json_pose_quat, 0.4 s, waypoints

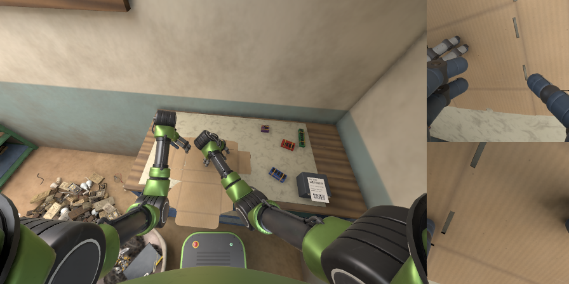R 555 -22 885, 1 0 -100, -49 87 0, 126, tips 0 -74 146, 12 76 145, -12 76 146. L 557 165 983, -10 -38 -92, 43 82 -38, 59, tips 0 39 145, 12 -37 146, -12 -37 146. Base. Head 0 56. Camera 104 2 1718, 56 0 -83, 0 -100 0
{"right": {"position": [0.555, -0.022, 0.885], "rotation": [0.003, -0.252, 0.968, -0.001], "gripper": 0.126, "thumb": [0.000, -0.074, 0.146], "index": [0.012, 0.076, 0.145], "middle": [-0.012, 0.076, 0.146]}, "left": {"position": [0.557, 0.165, 0.983], "rotation": [0.006, -0.227, -0.953, 0.200], "gripper": 0.059, "thumb": [0.000, 0.039, 0.145], "index": [0.012, -0.037, 0.146], "middle": [-0.012, -0.037, 0.146]}, "base": [0.000, 0.000, 0.000], "head": [0.000, 0.979]}

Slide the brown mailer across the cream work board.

{"right": {"position": [0.563, -0.064, 0.881], "rotation": [0.003, -0.305, 0.952, -0.002], "gripper": 0.119, "thumb": [0.000, -0.075, 0.146], "index": [0.012, 0.071, 0.148], "middle": [-0.012, 0.073, 0.147]}, "left": {"position": [0.621, 0.177, 0.972], "rotation": [-0.033, -0.038, -0.905, 0.422]}, "head": [0.002, 0.978]}
